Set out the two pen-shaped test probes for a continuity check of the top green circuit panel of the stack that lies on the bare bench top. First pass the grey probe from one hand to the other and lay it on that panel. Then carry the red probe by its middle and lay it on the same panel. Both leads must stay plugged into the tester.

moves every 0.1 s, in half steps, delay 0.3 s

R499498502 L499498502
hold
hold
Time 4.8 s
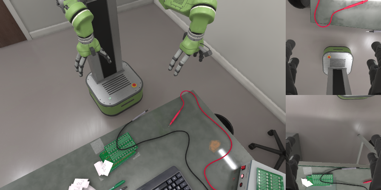C557 R446665401500600500582500557126t518426647i518574647m482574647r482426647e415627468 L551653394500600500418500443126t518574647i518426647m482426647r482574647e522605464

L500498504
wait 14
R500500500498496499500 L496496500500498500500t500499500i500501500m500501500r500499500
R502502485494474499500t500506500i500494500m500494500r500506500e503498495 L473484487496484503500t500494500i500506500m500506500r500494500
R505502466487448499500t500512500i500489500m500489500r500511500e504498493 L451470473495470504500t500488500i500512500m500512500r500488500
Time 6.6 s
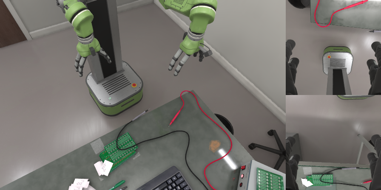C557 R446665401500600500582500557126t518426647i518574647m482574647r482426647e415626468 L551653394500600500418500443126t518574647i518426647m482426647r482574647e522605464

R505502450479436500500i500489500m500489500r500511500e504504489 L443464466494462506500t500489500i500512500m500512500r500488500e489488487
R504502440476434502500t500509499i500489499m500489499r500511499 L447466468494460506500t500491500i500511500m500511500r500489500
R504500431470438504500t500506500i500489500m500489500r500511500 L451468473494460506500t500494500i500511500m500511500r500489500
R506498421467440506500t500505500i500489500m500489500r500511500 L455470475494460506500t500495500i500511500m500511500r500489500
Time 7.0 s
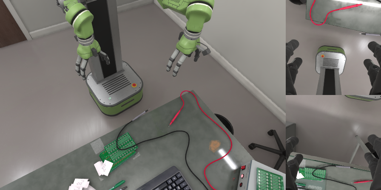C557 R447666396501600494566504575115t518435647i518566647m482566647r482434647e415626467 L545649390498600498427497432115t518565647i518435647m482435647r482565647e520604462

R502494410462442511500t500506500i500488500m500488500r500512500 L456472476493460508500t500495500i500511500m500511500r500489500
R498486401457446515500t500507500i500489499m500489499r500511499 L458472477495460509500t500493500i500511498m500511498r500489498
R493478390454452520500t500508500i500489494m500489494r500511494 L461474480497460510500t500492500i500511494m500511494r500489494
R489470384451458523500t500508500i500488488m500488488r500512488 L462474479497460510500t500492500i500512489m500512489r500488489
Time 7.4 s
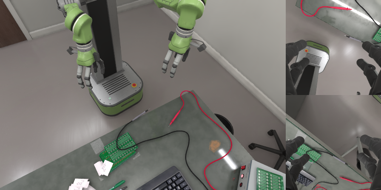C557 R448666380504597475527523594094t518443647i518553647m482553647r482447647e417629464 L535643383495600493449492414093t518557647i518448647m482448647r482552647e516602459

R483462383449466526500t500508498i500487485m500487485r500513485 L462476479495462509500t500491498i500513486m500513486r500487486
R478452384448474528500t500509495i500489489m500489489r500511489 L462474479495462509500t500491494i500511489m500511489r500489489
R470442389447480530500t500509491i500489494m500489494r500511494 L462474481496462511500t500491491i500510494m500510494r500490494
R467434395448488531500t500510488i500490498m500490498r500510498 L462474481498462512500t500491488i500509498m500509498r500491498
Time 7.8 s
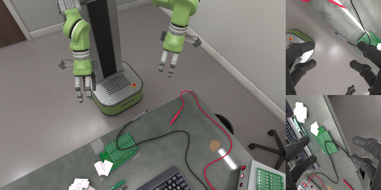C557 R447661356503585448491552585069t518452647i518537639m482537639r482463639e418631458 L527638378492599488476487404069t518548647i518463639m482463639r482537639e514600457

R462426403447494532500t500511489i500495500m500495500r500505500 L462474481498460512500t500489489i500506499m500506499r500494499
R461418410449498533500t500510493i500495500m500495500r500505500 L463476479498460512500t500490493i500505500m500505500r500495500
R459412417450502532500t500508496i500496500m500496500r500504500 L462474479498462512500t500492497i500504500m500504500r500496500
R460402425448506531500t500508499 L459472479499462513500t500492499
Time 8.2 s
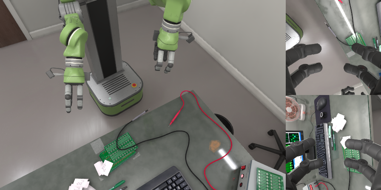C557 R440649332496562422468573560043t518465636i518524631m482524631r482476631e420633452 L519633373488598484505484401044t518535636i518475631m482475631r482525631e511599455

R463394436448508531500t500507500i500498500m500498500r500502500 L458472477499462513500t500494499
R469386444447506532500 L458472477499462513500t500495500
R478382453447504532500t500499500i500499500m500499500r500501500 L456470476498462515500t500501500i500501500m500501500r500499500
R492378461448500535500t500501498i500495498m500495498r500505498 L452468475498462515500t500499499i500505498m500505498r500495498
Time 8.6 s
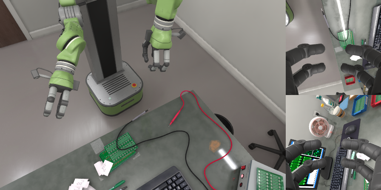C557 R432630314484530406451580534028t518476631i518520630m482520630r482480630e421633446 L510628368485597479533485407029t518524631i518479631m482479631r482521631e508596452

R519380467451492539500t500501499i500500501m500500501r500500501 L445464471498462515500t500498500i500501500m500501500r500499500
R543388472455484544500i500501500m500501500r500499500 L444464469501464514500t500497499i500503499m500503499r500497499
R569408475464474551500t500501501 L463474479501478510500t500498501i500498501m500498501r500502501
R589428476473468556500 L487488495500492504500
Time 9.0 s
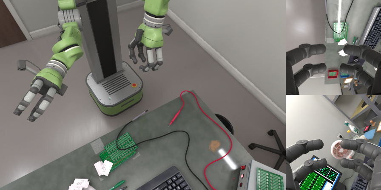C557 R428605304480491402433574507023t518478630i518518630m482518630r482482630e422633438 L501622361482595474558489419024t518522630i518482630m482482630r482518630e504592449

R601452483479464557500
R605464488484464557500
R602482493487462559500 Lt500500499
R599494496489462560500
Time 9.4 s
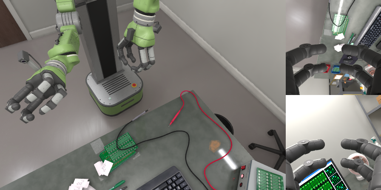C557 R441589298502468405414548482024t518480631i518519630m482519630r482481630e423631431 L494618357480594472569493428022t518520631i518482630m482482630r482518630e501587447

R588520494498464561500e501446462
R578538491506468563500e502440460 Le500494500
R561556486515472563500e500432459 Le501498498
R548564488518476563500e501430457 Le502502497
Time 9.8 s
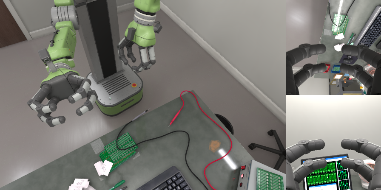C557 R466585296543469415411503454024t518480631i518520630m482520630r482480630e423620425 L494618357480594472569493428023t518519630i518481631m482481631r482519631e501587447

R544548504506470558500e501446457
R549520523493460553500e500456459
R550494537479454546500
R548476545471450539500
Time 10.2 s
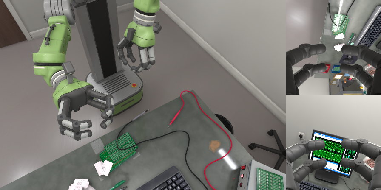C557 R479598293566500425428472437024t518480631i518520630m482520630r482480630e424608417 L494618357480594472569493428023t518519630i518481631m482481631r482519631e501588447

R542468551465448531500
R539460554460448526500
R531458554456448521500
R524456555454448518500
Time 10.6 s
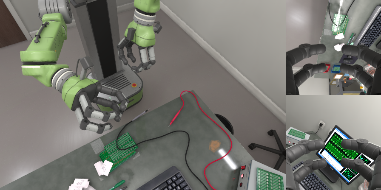C557 R489598301584513448463443426024t518480631i518520630m482520630r482480630e424602410 L494618357480594472569493428023t518519630i518481631m482481631r482519631e501588447

R517458555453450515500
R512458557452450512500
R504462558449452508500
R498462556449452506500
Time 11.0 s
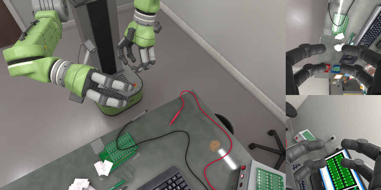C557 R495591310595515473494422438024t518480631i518520630m482520630r482480630e424595403 L494618357480594472569493428023t518519630i518481631m482481631r482519631e501588447

R493464553448452503500
R490464551445452499500
R486466549446454495500
R484468549446456490500
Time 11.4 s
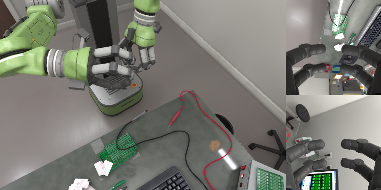C557 R496583323598518503518405476024t518480631i518520630m482520630r482480630e424588398 L494618357480594472569493428023t518519630i518481631m482481631r482519631e501588447

R483468548445458488500
R481472542449462485500
R487480527467474489500
R496492516
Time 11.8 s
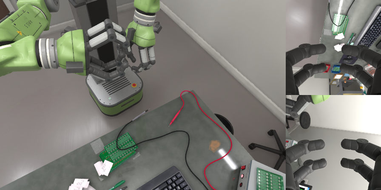C557 R493577332594520526515403519024t518480631i518520630m482520630r482480630e424578393 L494618357480594472569493428023t518519630i518481631m482481631r482519631e501588447

hold
hold
hold
hold
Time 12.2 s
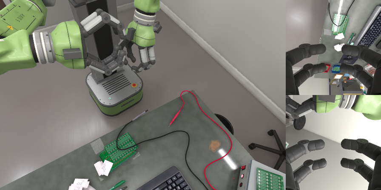C557 R491574336591520536504408539024t518480631i518520630m482520630r482480630e424572390 L494618357480594472569493428023t518519630i518481631m482481631r482519631e501588447

L501498507
L501496510
hold
L501496507
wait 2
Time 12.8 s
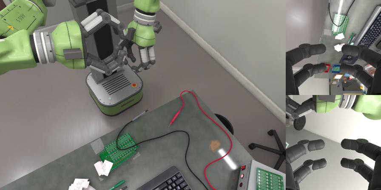C557 R491574336591520536505408539024t518480631i518520630m482520630r482480630e424572390 L494618357480594472569493428023t518519630i518481631m482481631r482519631e501588447

hold
R499502506 L500502504
R499510506e500504496 L502510505e500502500
R501518507e500512496 L502518505e500512500
R501526507e502522497 L502526505e501520498
R501532507e502528497 L500534504e500526500
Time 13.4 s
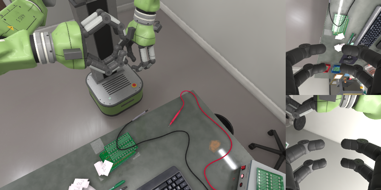C557 R491574336591520536505408539024t518480631i518520630m482520630r482480630e424573390 L494618358480594472569493428023t518519630i518481631m482481631r482519631e501589447

R501532507e500526496 L500534504e500526500
R501528507e501522498 L500528504e500524500
R501526507e501522498 L502526505e501524498
R499526506e500524496 L501526507e501524498
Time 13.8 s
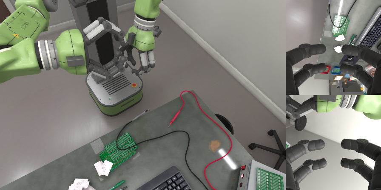C557 R491580336591520536505408539024t518480631i518520630m482520630r482480630e424578390 L494623358480594472569493428023t518519630i518481631m482481631r482519631e501593447

R499524506e500522496 L501524507e501522498
R501522507e501520498 L500522504e499520497
R501526507e502524497 L500524504e499522497
R501530507e500526496 L500530504e501524498
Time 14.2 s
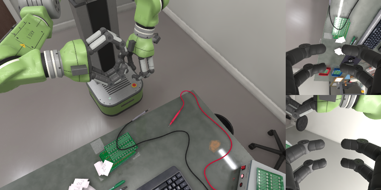C557 R491587336591520536505408539024t518480631i518520630m482520630r482480630e424584390 L494630358480594472569493428023t518519630i518481631m482481631r482519631e501600448

R499526506e500524496 L502530505e501524498
R499524506e501520498 L502524505e501522498
R501522507e500522496 L502522505e501522498
R501524507e501524498 L500524504e499522497
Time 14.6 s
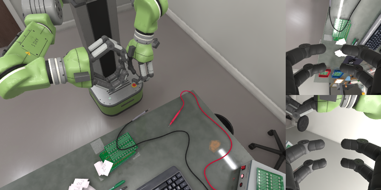C557 R491592336591520536505408539024t518480631i518520630m482520630r482480630e424589390 L494635358480594472569493428023t518519630i518481631m482481631r482519631e501605447

R501526507e501524498 L500528504e499524497
R499532506e500528496 L500532504e501526498
R500530504e500526496 L502528505e501524498
R502528505e501524498 L502528505e501524498
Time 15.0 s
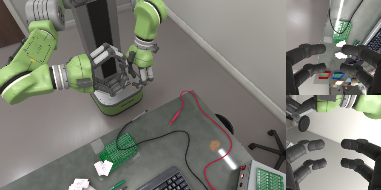C557 R491598337591520536505408539024t518480631i518520630m482520630r482480630e424595390 L494641358480594472569493428023t518519630i518481631m482481631r482519631e501611447

R501524507e502522497 L502524505e501522498
R500524509e499524497 L500524504e499520497
R499524506e500524496 L500524504e499520497
R499526506e501522498 L500526504e499522497
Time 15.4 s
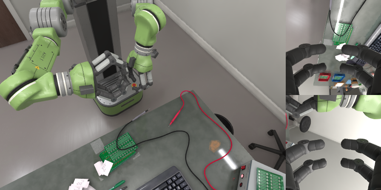C557 R491604336591520536505408539024t518480631i518520630m482520630r482480630e424601390 L494647358480594472569493428023t518519630i518481631m482481631r482519631e501617447

R501526507e500522496 L500528504e501524498
R501526507e502524497 L500524504e501522498
R502524505e500522496 L502524505e501522498
R500522504e500520496 L502522505e501520498
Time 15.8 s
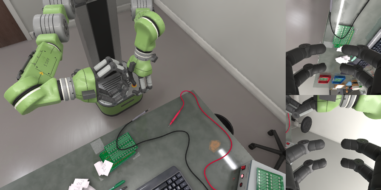C557 R491610336591520536505408539024t518480631i518520630m482520630r482480630e424607390 L494653358480594472569493428023t518519630i518481631m482481631r482519631e501623447

R499522506e500520496 L502524505e501520498
R501522507e501520498 L500522504e499520497
R501526507e501524498 L500526504e499524497
R501530507e501526498 L500528504e499526497
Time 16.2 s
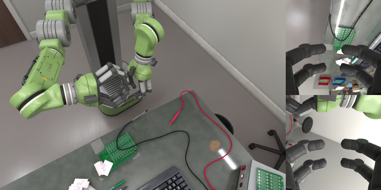C557 R491615336591520536505408539024t518480631i518520630m482520630r482480630e424612390 L494659358480594472569493428023t518519630i518481631m482481631r482519631e501628448

R499528506e500526496 L500528504e501524498
R500524504e500524496 L501524503e501520498
R500524504e500524496 L500526504e501522498
R501526507e501522498 L502526505e501524498
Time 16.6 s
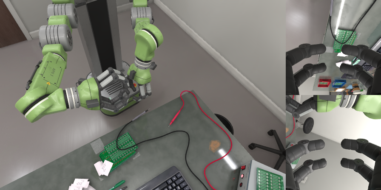C557 R491621337591520536505408539024t518480631i518520630m482520630r482480630e424618390 L494664358480594472569493428023t518519630i518481631m482481631r482519631e501634447

R501528507e501524498 L502526505e501524498
R501524507e499524497 L503524504e501522498
R499526506e501524498 L500526504e499524497
R499526506e501524498 L500528504e499526497
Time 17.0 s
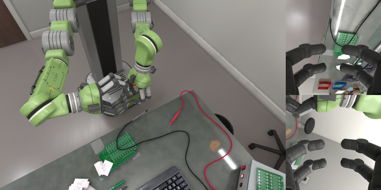C557 R491627336591520536505408539024t518480631i518520630m482520630r482480630e424624390 L494670358480594472569493428023t518519630i518481631m482481631r482519631e501640447

R500528504e501526498 L500528504e499526497
R502526505e500528496 L500528504e501524498
R502524505e501524498 L500524504e501522498
R501526507e499524497 L500524504e501522498
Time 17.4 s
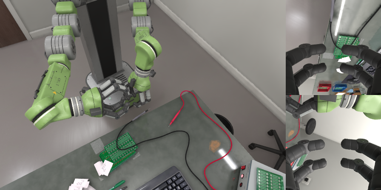C557 R491633337591520536505408539024t518480631i518520630m482520630r482480630e424629390 L494676358480594472569493428023t518519630i518481631m482481631r482519631e501646447

R499526506e499524497 L500526504e501522498
R499524506e501520498 L501524503e501520498
R500524504e500522496 L501526503e501522498
R500528504e500526496 L502528505e501526498
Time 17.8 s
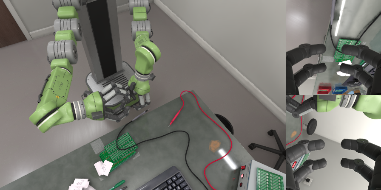C557 R491638337591520536505408539024t518480631i518520630m482520630r482480630e424635390 L494682358480594472569493428023t518519630i518481631m482481631r482519631e501651447

R502526505e499526497 L502526505e500526500
R501526507e500524500 L500524504e501524498
R501526507e501524498 L500524504e499522497
R499526506e500524496 L500526504e501522498
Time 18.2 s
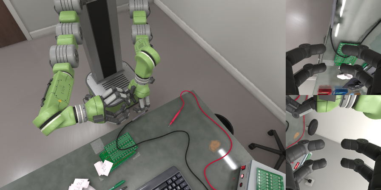C557 R491644336591520536505408539024t518480631i518520630m482520630r482480630e424641390 L494688358480594472569493428023t518519630i518481631m482481631r482519631e501657447

R500520504e501520498 L501522503e501520498
R500524504e500524496 L501526503e501522498
R500526504e500524496 L500526504e501524498
R499526506e499524497 L500526504e500524500
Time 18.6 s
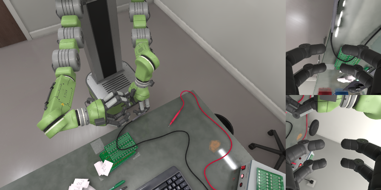C557 R491650337591520536505408539024t518480631i518520630m482520630r482480630e424647390 L494693358480594472569493428023t518519630i518481631m482481631r482519631e501663447

R499522506e501522498 L500522504e501522498
R501522507e501522498 L501522503e501520498
R502518505e502520497 L501518503e499518497
R502510505e500514496 L502510505e499514497
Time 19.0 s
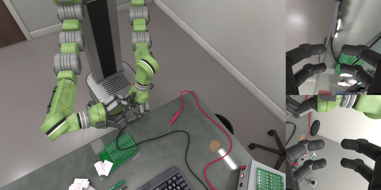C557 R491655337591520536505408539024t518480631i518520630m482520630r482480630e424652390 L494699358480594472569493428023t518519630i518481631m482481631r482519631e501668447

R500502504e501502498 L502502505e501504498
Re499498497 Le501498498
Re499498497 Le499496497
hold
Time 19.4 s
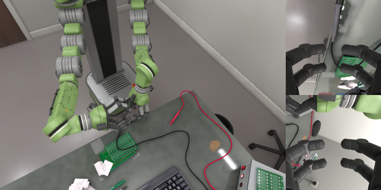C557 R491659337591520536505408539024t518480631i518520630m482520630r482480630e424657390 L494703358480594472569493428023t518519630i518481631m482481631r482519631e501673447

hold
L492530489500498500500
L485560478
L484568480498498499500
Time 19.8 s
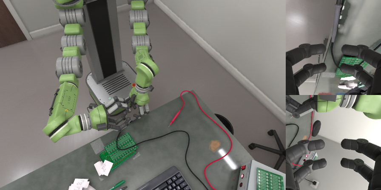C557 R491659337591520536505408539024t518480631i518520630m482520630r482480630e424657390 L494703358480594472569493428023t518519630i518481631m482481631r482519631e501673447

L491552491
L498538499
L501524503
hold
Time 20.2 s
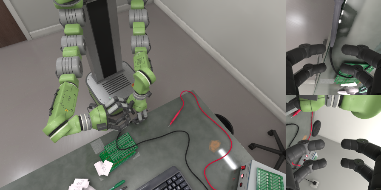C557 R491659337591520536505408539024t518480631i518520630m482520630r482480630e424657390 L493710355480594472569494428023t518519630i518481631m482481631r482519631e500673447

L500502504
hold
Lt500501501
Lt500498501i500503500m500503500r500497500
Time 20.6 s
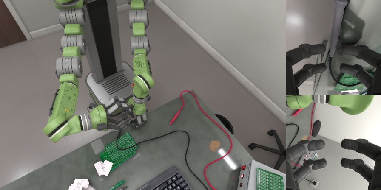C557 R491659337591520536505408539024t518480631i518520630m482520630r482480630e424657390 L492718353481594471570492429023t518519630i518481631m482481631r482519631e499675447

Lt500495501i500505500m500505500r500495500
L500498504i500505500m500505500r500495500
Li500505500m500505500r500495500
Lt500497500i500505500m500505500r500495500
Li500505500m500505500r500495500
Lt500497500i500505500m500505500r500495500
